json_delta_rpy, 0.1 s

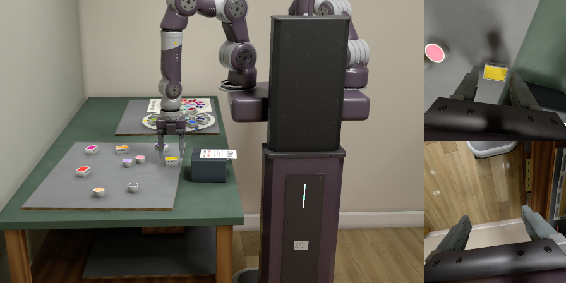R 411 -35 77, 0 0 -100, 0 100 0, 94. L -26 415 48, 0 1 -100, 3 -100 -1, 56. Base. Camera -1643 347 637, 95 -4 -32, -4 -100 0

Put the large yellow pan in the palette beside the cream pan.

{"left": {"position": {"x": 0.2, "y": 0.4, "z": -5.1}}}
